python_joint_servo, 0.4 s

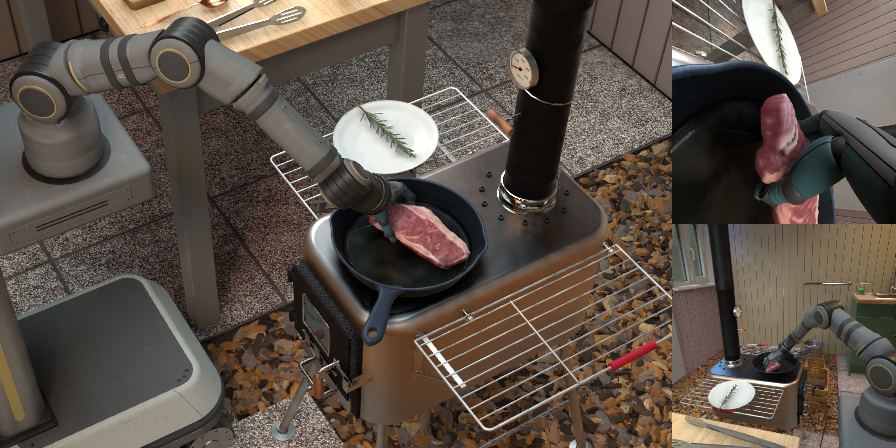R joints 43 59 -10 71 71 48 -136, 508 -365 44, 23 -26 -94, 83 55 5, 40, tips 14 10 105, 18 64 106, 3 61 106. Torso joints 419. Camera -264 -1445 1427, 35 59 -72, 86 -51 1
arm.servo_j([0.758, 1.027, -0.182, 1.238, 1.232, 0.841, -2.381])
arm.gripper.move(0.040)
arm.move_thumb(0.014, 0.010, 0.105)
arm.move_index(0.018, 0.064, 0.106)
arm.move_middle(0.003, 0.061, 0.106)
torso.move(0.419)

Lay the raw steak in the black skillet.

arm.servo_j([0.758, 1.031, -0.178, 1.241, 1.236, 0.836, -2.389])
arm.gripper.move(0.081)
arm.move_thumb(0.013, -0.021, 0.098)
arm.move_index(0.017, 0.100, 0.098)
arm.move_middle(0.004, 0.101, 0.100)
